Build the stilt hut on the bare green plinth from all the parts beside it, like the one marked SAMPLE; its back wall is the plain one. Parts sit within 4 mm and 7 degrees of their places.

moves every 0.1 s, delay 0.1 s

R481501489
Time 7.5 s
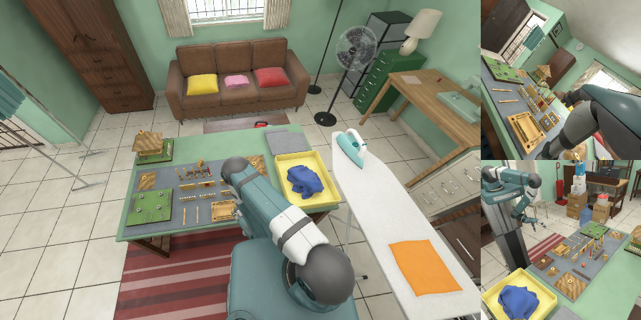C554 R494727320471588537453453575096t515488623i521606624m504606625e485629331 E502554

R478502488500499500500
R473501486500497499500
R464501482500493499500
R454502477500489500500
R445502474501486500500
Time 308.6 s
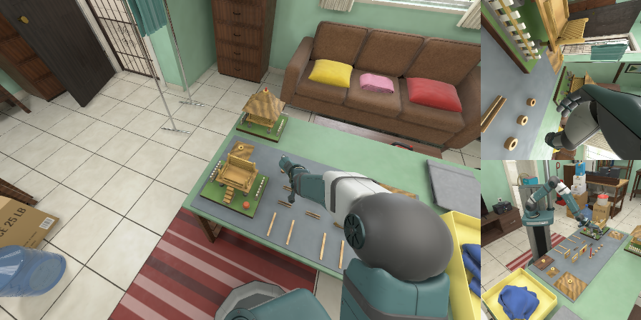C554 R559672363555572543437501578044t515517624i521577625m504576626e547563266 E572554

R506503502
hold
hold
hold
B498500497
B493500489
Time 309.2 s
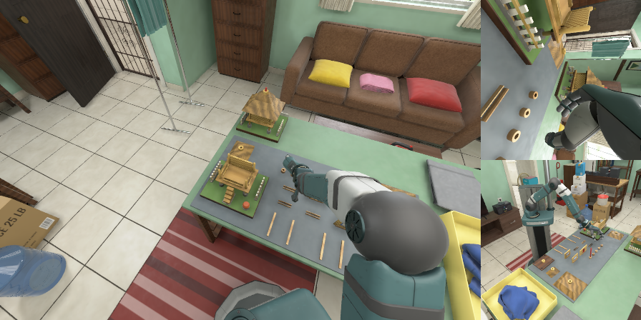C554 R563673364556571543439501579044t515517624i521577625m504576626e549564267 E572554

B485500477
B476501463
R500501499 B468501451
R501501499 B462502441
B457503433
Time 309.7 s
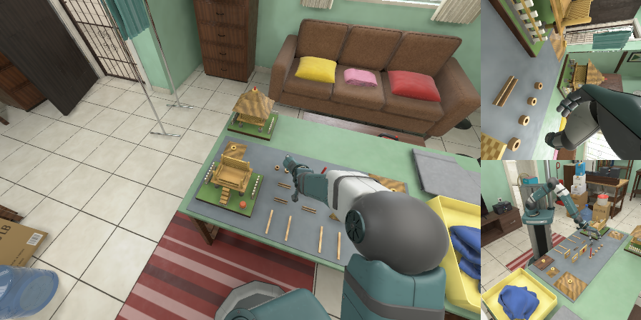C554 R563673364556571543439501579044t515517624i521577625m504576626e548564267 E571554

B452503426
B449504422
R500500499 B447504419
B446504418
R501501500 B448504422
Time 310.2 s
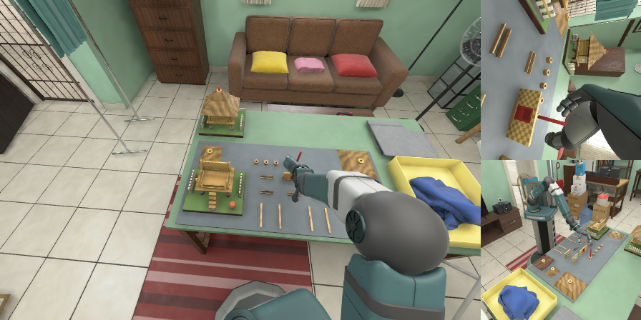C554 R564673364556571543439501579044t515517624i521577625m504576626e549564267 E572554

B451504424
B454503431
B459503439
R499501500 B466502448
B473501459
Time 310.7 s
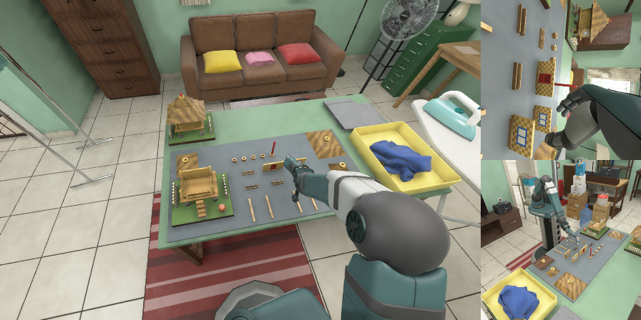C554 R564673364556571543439501579044t515517624i521577625m504576626e549564267 E571554

R500502501 B480501472
B489501483
R499501500 B494501493
B489501499
B477501499
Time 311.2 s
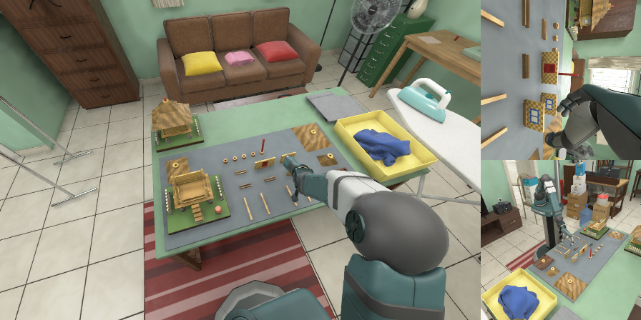C554 R563673364556571543439501579044t515517624i521577625m504576626e548564267 E572554

B463500501
B452500503
B442500502
B436500500
B433500501
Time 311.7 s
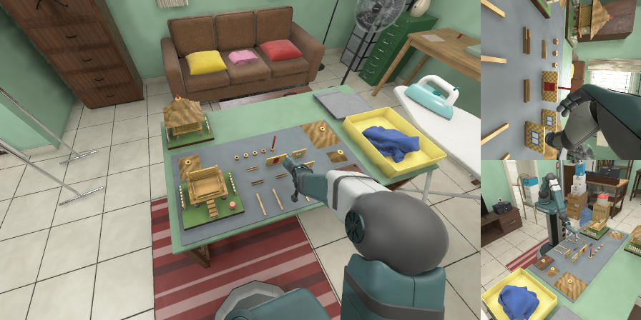C554 R563673364556571543438501579044t515517624i521577625m504576626e548564267 E571554

B434500501
B437500500
B443500500
B453500500
B464500500
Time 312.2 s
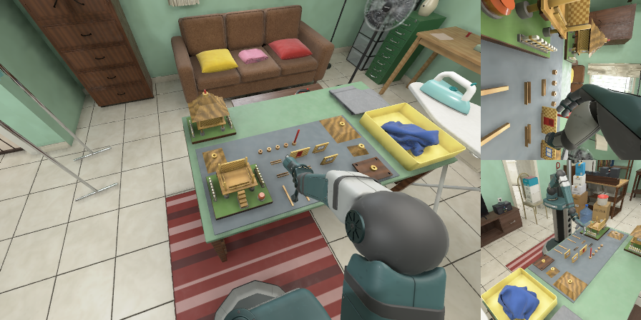C554 R563673364556571543439501579044t515517624i521577625m504576626e547564266 E572554

B477500500
hold
hold
hold
hold
